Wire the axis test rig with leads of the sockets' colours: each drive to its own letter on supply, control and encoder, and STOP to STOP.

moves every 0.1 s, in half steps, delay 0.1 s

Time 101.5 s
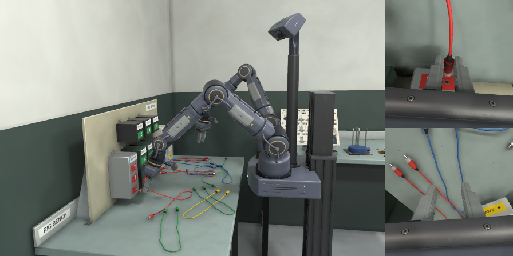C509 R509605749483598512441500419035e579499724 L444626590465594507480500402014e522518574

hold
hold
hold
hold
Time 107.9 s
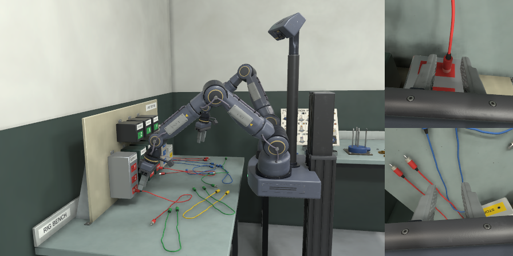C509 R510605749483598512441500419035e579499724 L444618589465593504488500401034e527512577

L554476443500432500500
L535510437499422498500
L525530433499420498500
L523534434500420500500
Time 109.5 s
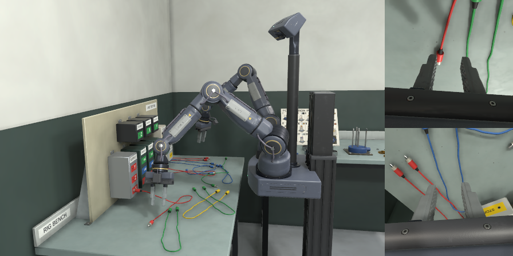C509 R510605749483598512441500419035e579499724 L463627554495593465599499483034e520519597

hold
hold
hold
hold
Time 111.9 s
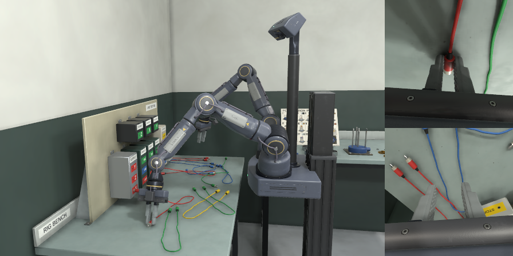C509 R510605749483598512441500419035e579499724 L456641543490593465596500473014e512531588

hold
L501466510500516500500
L500436527500532500500
L502426560500544500500
L505432591500554500500
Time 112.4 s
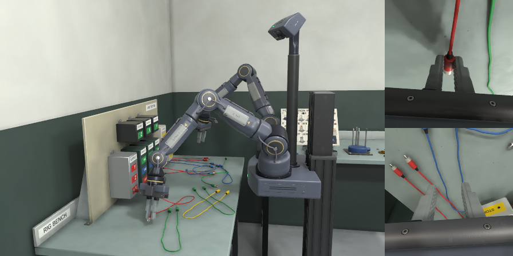C509 R510605749483598512441500419035e579499724 L456635546486593467592500462014e516525588

L505438611500560500500
L508448619500562500500
L510460620500562500500
L512472624500560500500
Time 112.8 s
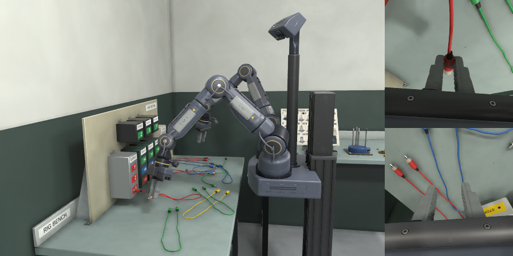C509 R510605749483598512441500419035e579499725 L457621571472593477563500423014e529509593

L514486626500558500500
L515498627500560500500
L517510627500560500500
L512518620502556499500
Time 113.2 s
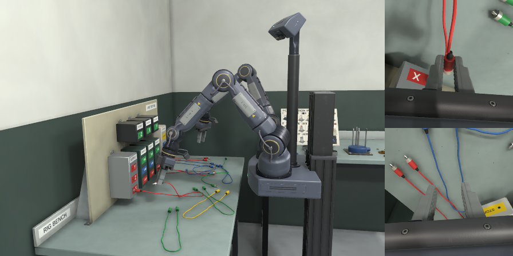C509 R510605749483598512441500419035e579499724 L460618596465593489529499404014e533506596

L494522602502550499500
L471522580500542500500
L455522552500532500500
L450518528502522499500
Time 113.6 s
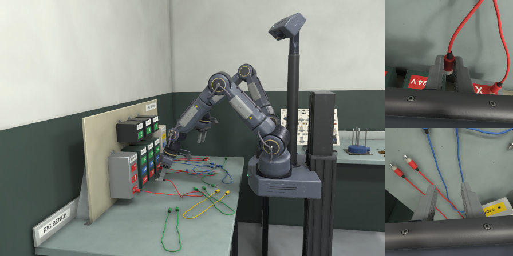C509 R510605749483598512441500419035e579499725 L458623618464593503491499400014e528510598

L468510510
L490502501
L502498499501500502500
hold
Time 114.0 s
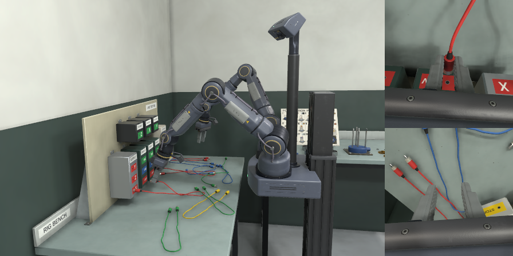C509 R510605749483598512441500419035e579499724 L451626622465593507481500402014e523516596

L501498497
hold
hold
hold
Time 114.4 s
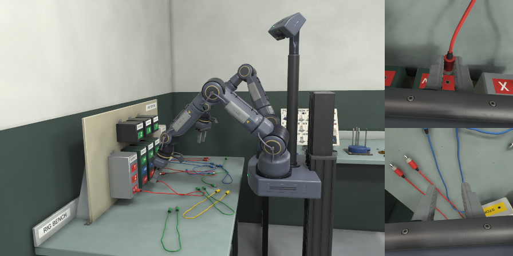C509 R510605749483598512441500419035e579499724 L451626622465593507481500402014e523516596

hold
hold
hold
hold
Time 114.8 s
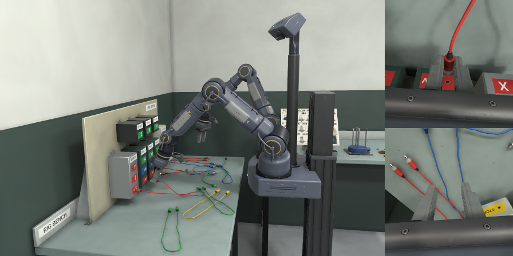C509 R510605749483598512441500419035e579499724 L451626622465593507481500402014e523516596

L485498500
L470498503
L468498504
L476498503
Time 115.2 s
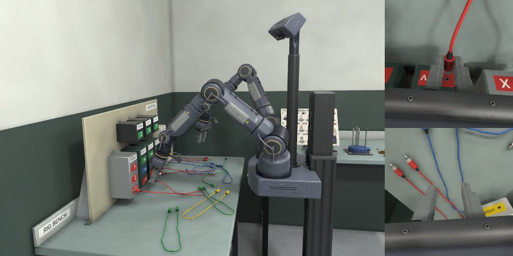C509 R510605749483598512441500419035e579499724 L447626623465593507481500402014e521519595

L482498502
L482498502
L478496503
L476496503
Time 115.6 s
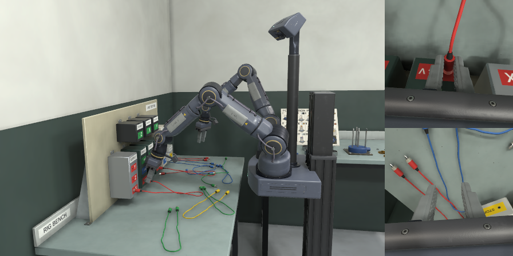C509 R510605749483598512441500419035e579499724 L443626623466594507481500402014e518521595

L480496502
L484496503
L494496500
L501496497
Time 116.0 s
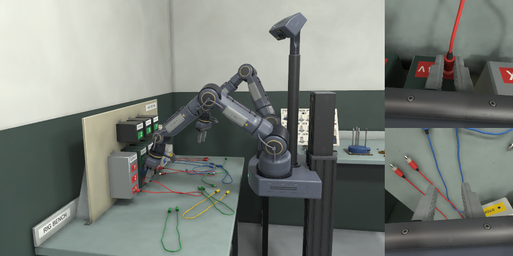C509 R510605749483598512441500419035e579499725 L442626623467594507481500402014e518522596

L504496499
L504496499
hold
hold
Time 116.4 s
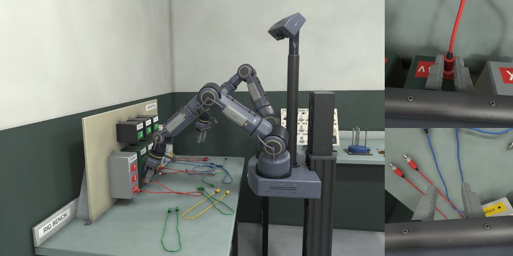C509 R509605749483598512441500419035e579499725 L442626623465593507481500402014e519521596

hold
hold
hold
hold
